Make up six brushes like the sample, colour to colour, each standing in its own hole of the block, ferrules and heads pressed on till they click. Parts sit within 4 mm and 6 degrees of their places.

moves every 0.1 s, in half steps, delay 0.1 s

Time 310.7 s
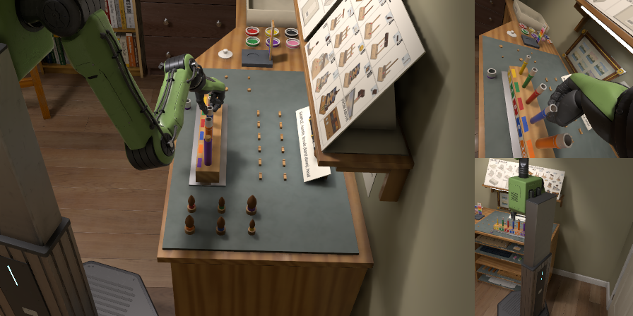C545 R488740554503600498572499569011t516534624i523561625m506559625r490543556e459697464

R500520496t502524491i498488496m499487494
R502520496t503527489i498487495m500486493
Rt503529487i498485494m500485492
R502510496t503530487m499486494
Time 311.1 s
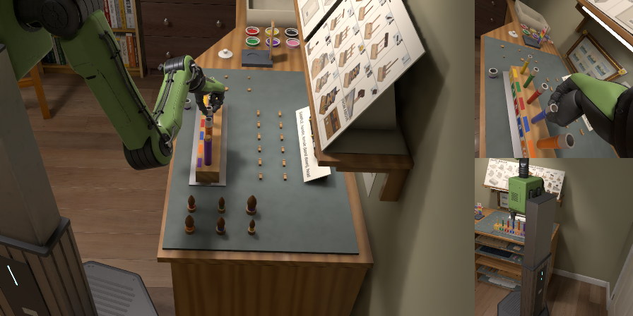C545 R488741554504600498571499570011t516533624i524560625m507558624r490543556e459697464

R502500496498502500500
R502492498500502500500
R502486500
R500486500t502522491i498489496m501489495
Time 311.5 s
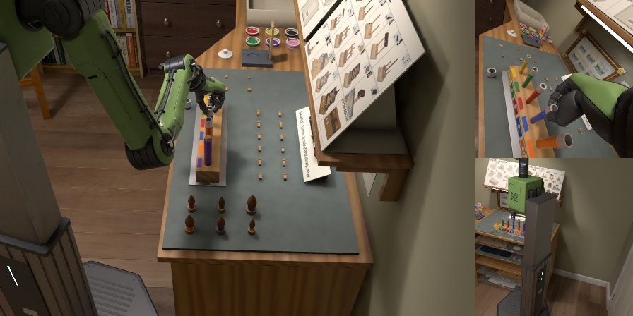C545 R489740554504600497572499569010t515534624i524560625m504558625r490543556e459697464

R498490500500502500500t502521492i498490496m501490495
hold
R500498502500500500500t502521492
hold
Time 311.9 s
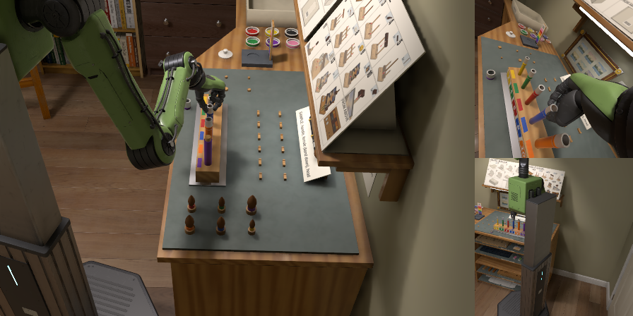C545 R488738554504600498573499569010t516534624i524560625m505558625r490543556e460697464

hold
R500504500
R498508500500498500500t501516495i498492498m500492497
R498510500t500505498i499497499m500497499
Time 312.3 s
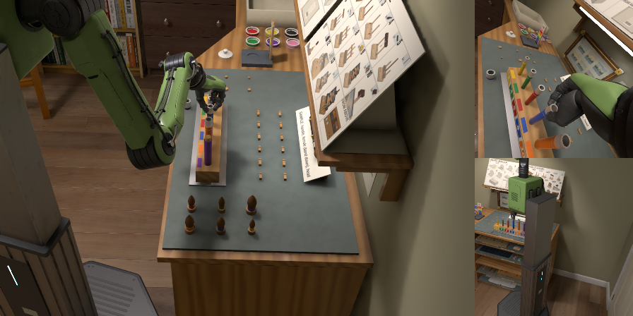C545 R489739554504600498572499569011t516534624i524560625m505558625r490543556e460697464

R500510500500498500500t500499500i500501500m500501500
R500506500t500498500i500502500m500502500
R498498500t500498500i500503500m500503500
R491472509500498498500t500497500i500504500m500504500
